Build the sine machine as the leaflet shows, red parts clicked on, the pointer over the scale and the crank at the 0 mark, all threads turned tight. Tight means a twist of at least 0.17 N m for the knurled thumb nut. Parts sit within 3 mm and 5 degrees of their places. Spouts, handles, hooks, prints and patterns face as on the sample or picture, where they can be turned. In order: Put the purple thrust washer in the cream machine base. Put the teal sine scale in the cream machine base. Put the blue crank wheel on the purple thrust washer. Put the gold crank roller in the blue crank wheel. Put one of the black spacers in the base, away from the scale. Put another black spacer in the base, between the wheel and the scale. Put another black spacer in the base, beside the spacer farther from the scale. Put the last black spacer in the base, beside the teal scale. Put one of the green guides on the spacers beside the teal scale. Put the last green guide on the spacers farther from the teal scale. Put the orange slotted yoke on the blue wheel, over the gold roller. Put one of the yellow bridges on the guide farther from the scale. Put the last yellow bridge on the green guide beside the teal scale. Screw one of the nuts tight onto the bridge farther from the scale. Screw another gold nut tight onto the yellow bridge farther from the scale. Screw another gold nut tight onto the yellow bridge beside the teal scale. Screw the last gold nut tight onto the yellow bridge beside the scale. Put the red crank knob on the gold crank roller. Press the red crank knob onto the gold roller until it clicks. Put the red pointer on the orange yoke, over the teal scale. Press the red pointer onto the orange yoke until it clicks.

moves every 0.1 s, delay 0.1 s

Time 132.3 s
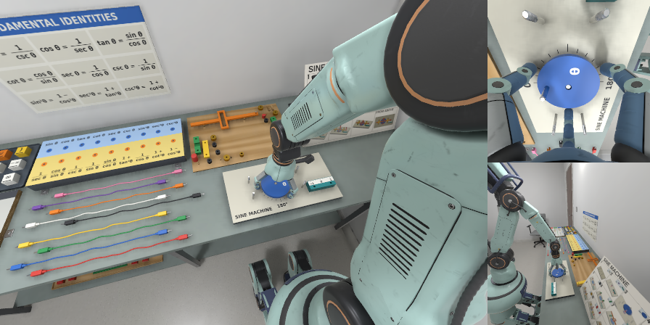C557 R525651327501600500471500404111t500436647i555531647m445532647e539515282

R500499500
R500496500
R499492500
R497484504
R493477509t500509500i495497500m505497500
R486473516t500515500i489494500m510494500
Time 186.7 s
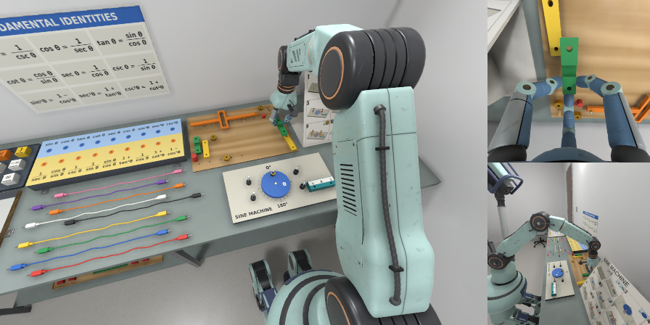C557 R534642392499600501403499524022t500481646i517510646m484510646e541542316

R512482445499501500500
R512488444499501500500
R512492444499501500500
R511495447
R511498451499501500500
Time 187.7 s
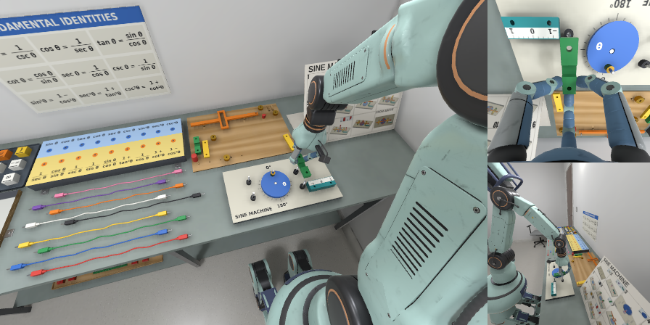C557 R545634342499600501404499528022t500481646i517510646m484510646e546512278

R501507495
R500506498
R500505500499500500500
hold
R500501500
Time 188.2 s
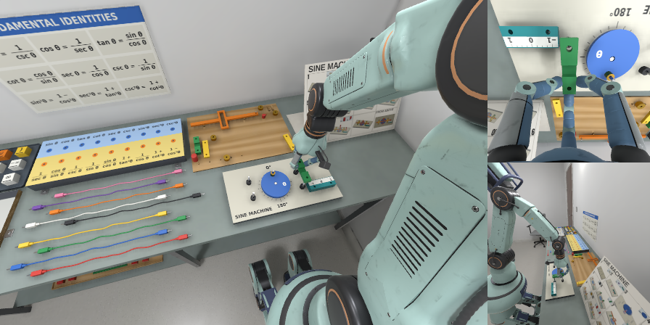C557 R545637340499600500404499528022t500481646i517510646m484510646e546512278

hold
Ri493494496
hold
hold
R501503500499500499500
R502506500497500498500
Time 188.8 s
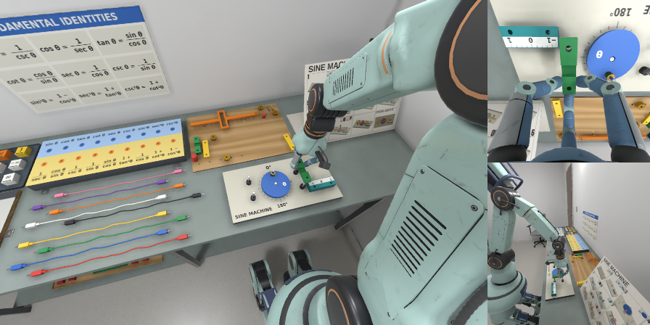C557 R545638340499600500404499528022t500481646i517510646m484509646e546513279

R501506500
R500504500
R500503500
R500504500
R500504500
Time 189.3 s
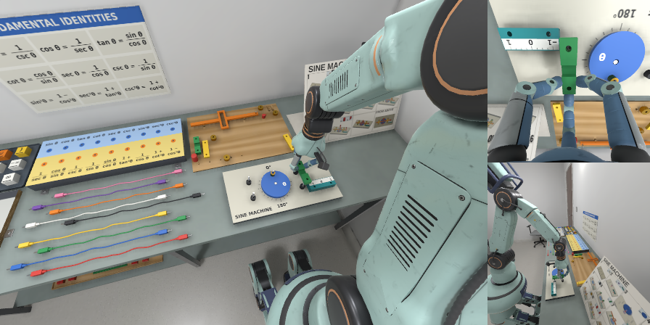C557 R545640340501600497404501528022t500481646i517510646m484509646e546514282

R500503500
R500502500
hold
hold
hold
R499504500
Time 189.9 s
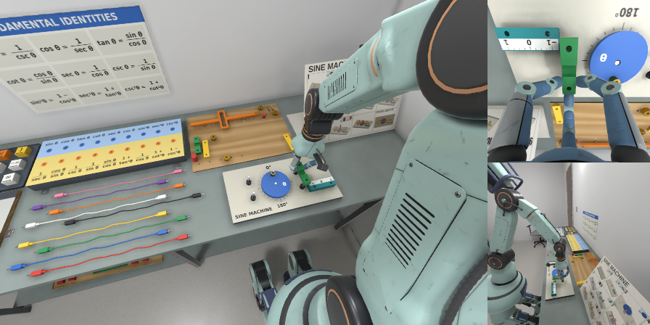C557 R545642340501600497404501528022t500481646i517510646m484509646e546514283

R499508500
R500511500
R500513500
R500511500t500507497m505496498
R500507500
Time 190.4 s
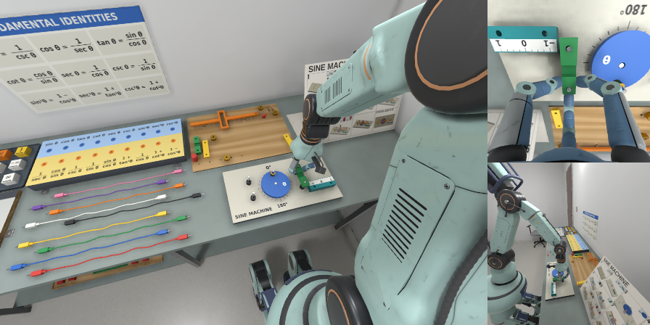C557 R545646340501600497404501528022t500481646i517510646m484509646e546516286

R500504500
R500503500t500505498i495496498m504497498
R500501500500501500500t500502499i498499499m502499499
Rt500499500i501501500m499501500
Rt500497500i503501500m497502500
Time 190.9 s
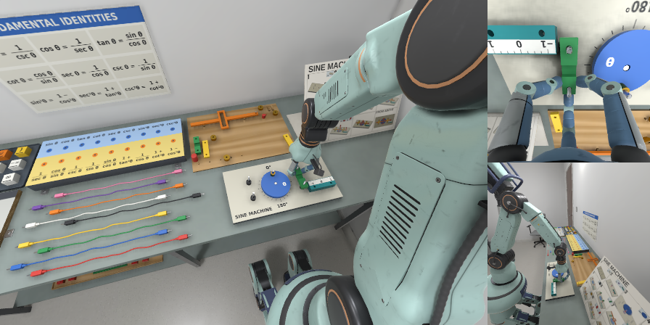C557 R545648340501600497404501528023t500481647i518510646m484509646e545517288

Rt500495500i504502500m495503500
Rt500493500i506503500m494503500
Rt500495500i503502500m496502500
hold
R500496500
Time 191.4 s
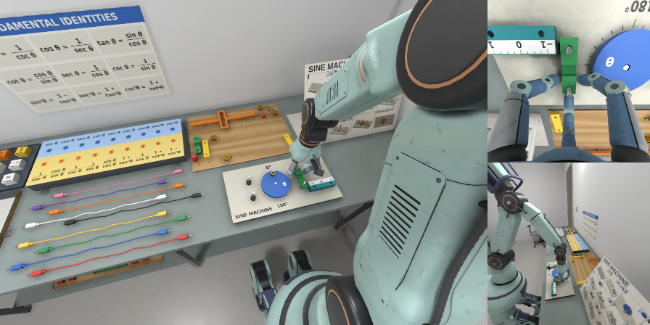C557 R545648340501600497404501528036t500474647i523513646m478513646e545517288

R500492500
R500486500
R499482500t500506500i496497500m504498500
R494481502t500512500i490494500m510495500
R488482504m509495500
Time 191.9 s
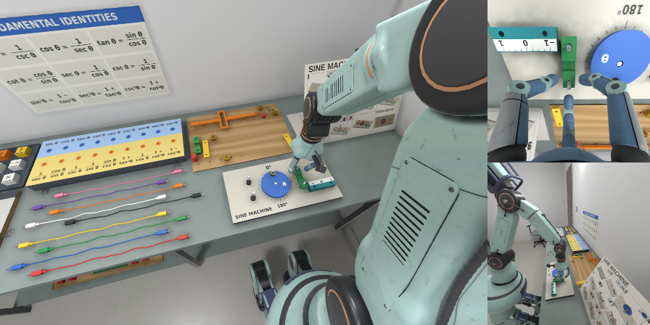C557 R545642340501600497404501529033t500476647i522512646m479512646e545514282

R478487508t500502499i497499499m503498499
R468491511t500506498i492496497m508495497
R457495515501500500500t500502499i498499499m501499499
R449498518t500506498i494496498m506496498
R444500519t500507497i491495496m508495496
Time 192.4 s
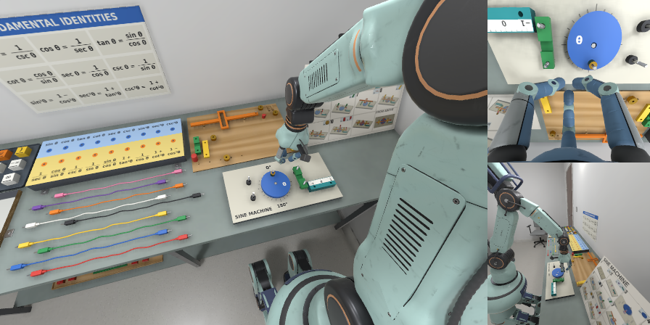C557 R531636344501600498404502528011t500486645i512507645m488507645e542515283

R443500520t500509496i490494494m510494494
R441500520501500501500t500495503i505503503m496503503
R441501520t500497502i502501502m499501502
R441501520t500494503i506504504m494504504
R442501520t500498501i503502502m497502502
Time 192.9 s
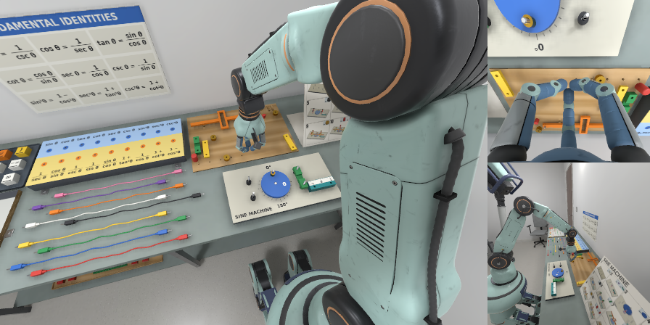C557 R496636356502600499404502528007t500487646i510506645m491505645e527525295

R443502520501500501500
R447504518
R454506516
R462509514501500501500
R472513510
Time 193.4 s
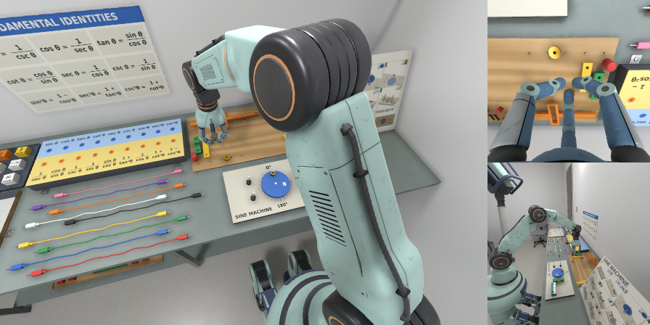C557 R468638365501600499404502528013t500486646i513507646m488507646e513539303

R481516507
R489515504501500501500
R495513502
R498509501
R499505501
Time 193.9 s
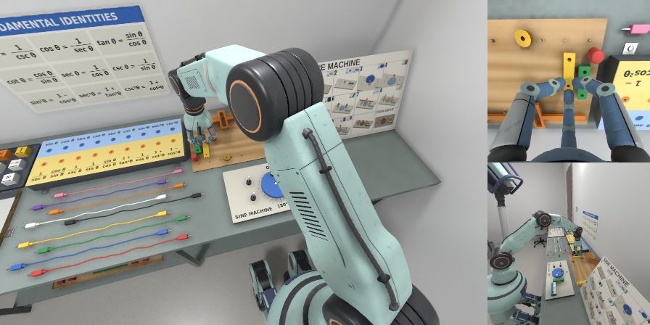C557 R460646368501600500404501529013t500486646i513507646m488507646e508546306

R500503500
hold
hold
hold
R501505499t500505500i496498500m504498500
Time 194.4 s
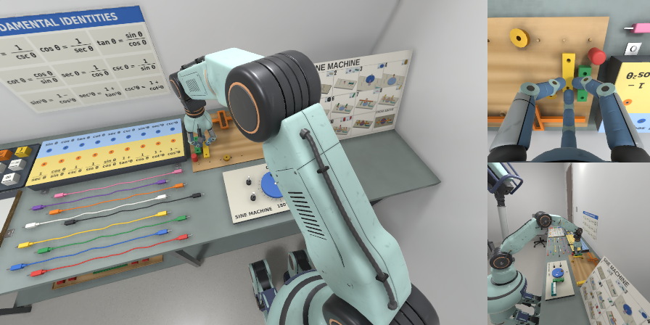C557 R460647368500600500404500529013t500486646i513507646m488507646e508546307

R502510497
R502512498500501501500t500505500i496497500m504497500
R501510500t500505500i496497500m504497500
R500509500t500505500i496497500m504497500
R500507500t500505500i495498500m505497500
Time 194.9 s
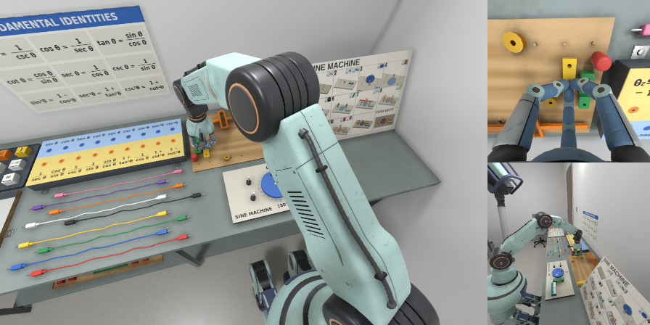C557 R460652368500600500404500529001t500492647i508504647m492504647e508547307

R500505500t500503499i496498498m504498498
Rt500507496i492495495m508495495
R502505499t500511494i486492491m514492491
R505504498t500509495i488493493m512493493
R509504496t500510495i488493493m512492493
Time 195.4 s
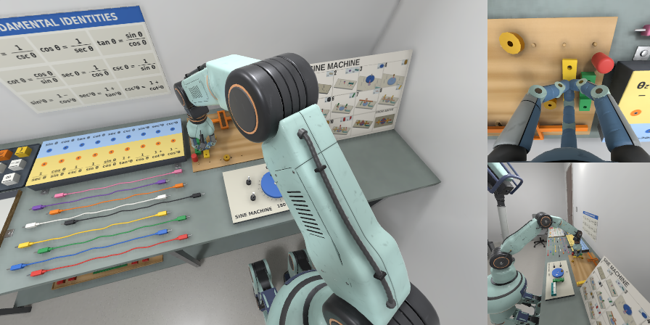C557 R461653368499600501404499529000t500494647i506504647m494504647e508547308

R512504496t500510495i487492492m513492492
R511504496t500511494i486492491m514491491
R507504497t500512494i485491491m515491491
hold
hold
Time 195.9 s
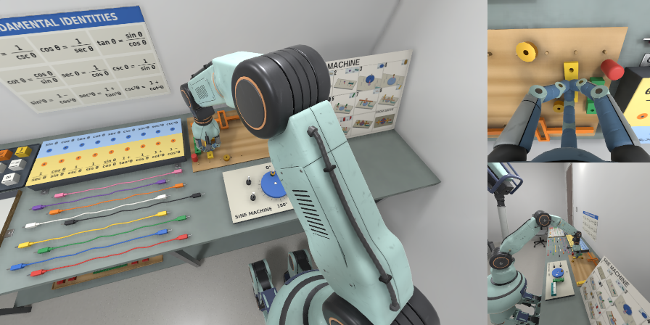C557 R465653366499600501404499530000t500495647i506504647m495504647e510544307

Rm515490490
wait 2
R503504499
R504504498
R504504497
R503504498
R502504499
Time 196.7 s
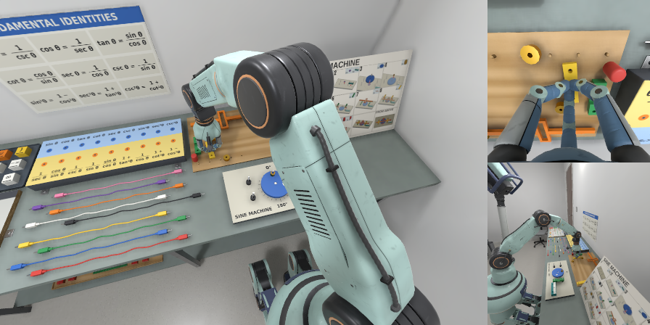C557 R466653365499600501404499529000t500495647i506504647m495504647e511543306

hold
hold
R501501499
R501497500t500511494
R497491503499499500500t500504496i493495494m507495494
R492485507499500502500t500490499i506503498m493503498
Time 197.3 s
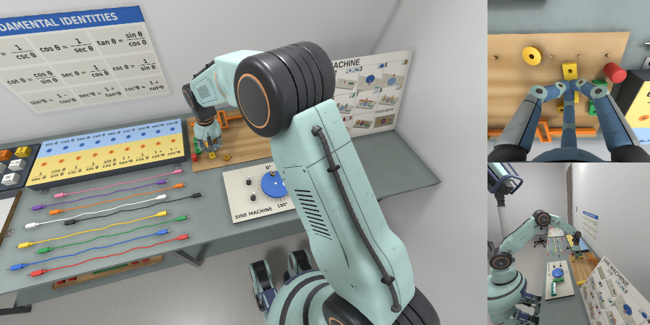C557 R467653365499600500404499529000t500494647i506504647m494504647e511543306

R484480513499500503500t500481500i516509500m484509500
R478477518499500504500t500481501i516510501m484509501
R475480521499500505500
R475486521499500506500t500495500
R480494517499500505500
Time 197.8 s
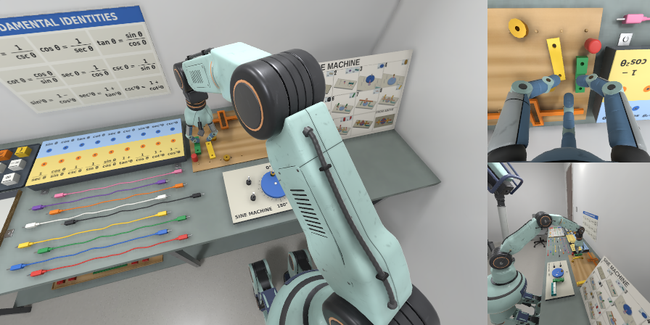C557 R456641374493600498405493529034t500474647i521513647m479512647e508550310

R486500512500500503500i501500500m499501500
R492505507500500502500
R496508503
R499508501
R499505501
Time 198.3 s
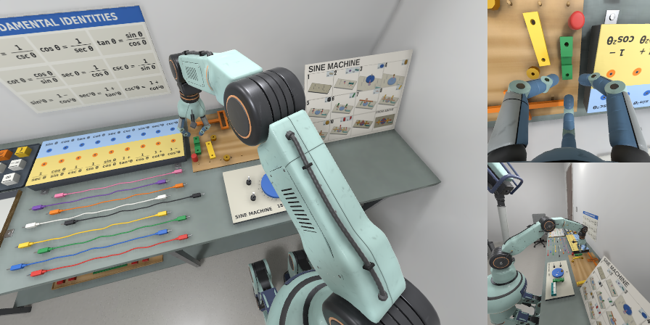C557 R450643378488599497405490529037t500473647i523513647m477513647e506555312

hold
R500501500
hold
hold
hold
R500506499
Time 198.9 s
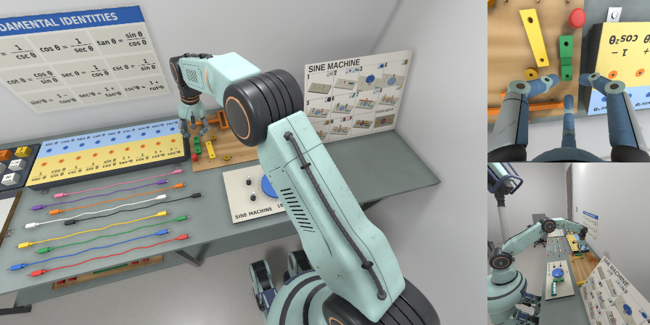C557 R450644378488599497405490529037t500473647i523513647m477513647e506556312

R500512499
R500515499
R500516500
R500515500
R500513500t500505500i495497500m505497500
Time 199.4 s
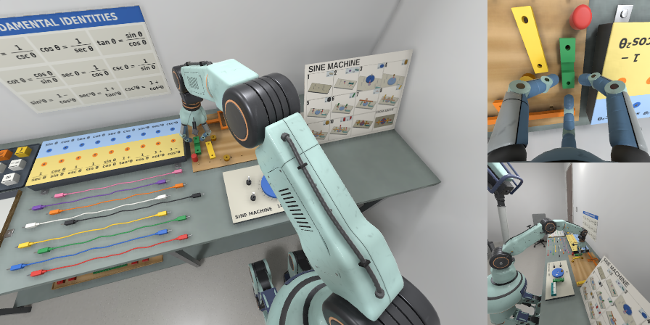C557 R450651378488599497405490529037t500473647i523513647m477513647e505558313

R500509500
R500506500t500505500i495497500m505497500
Rt500505500i495497500m505497500
Rt500505500i495497500m505497500
Rt500502499i497498498m503498498
Rt500504497i493496496m507496496
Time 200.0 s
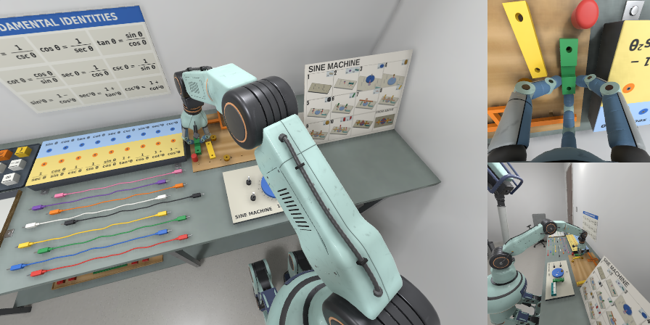C557 R450654378488599497405490529025t500480647i518510648m483510648e505560314

hold
Ri494497497m506497497
Rm505497498
Ri495497498
hold
hold
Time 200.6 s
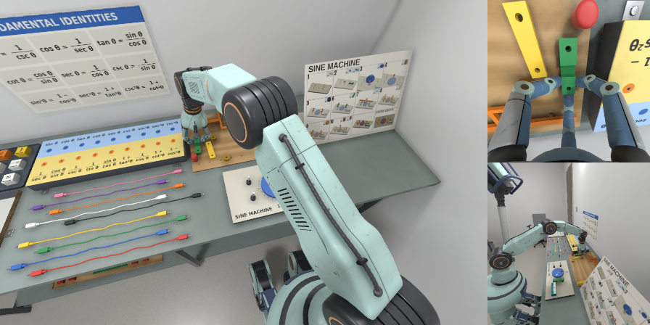C557 R450654378488599497405490529023t500479646i517510646m484509646e505560314

R500496500
R500491500
R500485500
R501481499
R504476496
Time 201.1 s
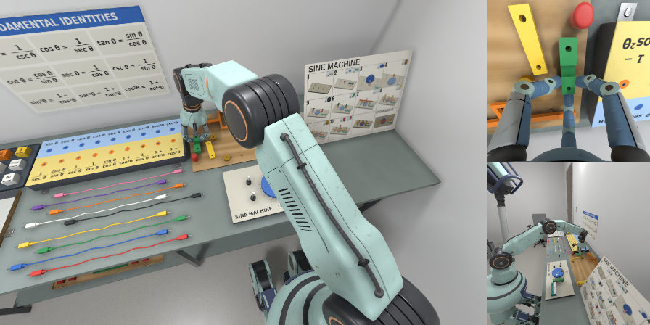C557 R450651378488599497405489529023t500479646i517510646m484509646e505558313

R509474492
R516476485
R523480478
R531485471
R536490466i495496498
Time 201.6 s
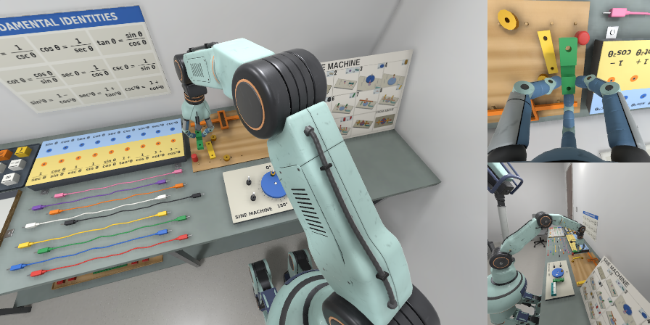C557 R459637370488599498405489529023t500479646i517510646m484509646e514539304

R539494462499500499500t500505498i494495497m506496497
R541496460t500506498m507496497
R542497460i493495496
R542498460
R541499461499499499500
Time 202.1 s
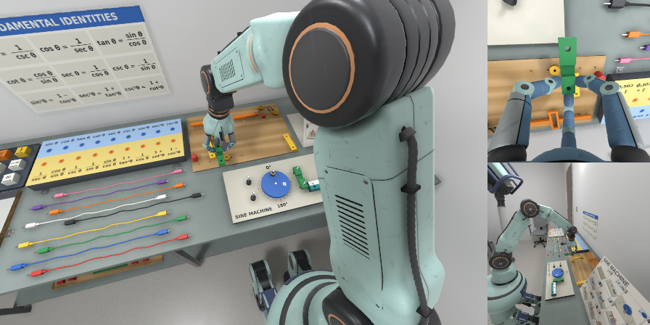C557 R478635352488599498405489529023t500480646i517509646m484509646e525524292

R539499463
R533499469
R527499474499500499500
R520500481
R514502487499500499500
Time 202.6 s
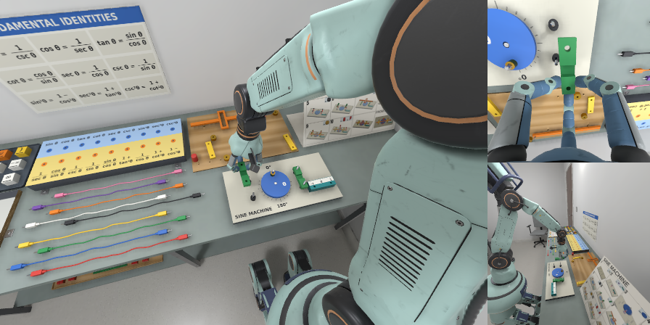C557 R499634332489599497405490529023t500479646i517509646m484509646e537513277

R508505492
R504507496
R502506499
R500504500
R500503500
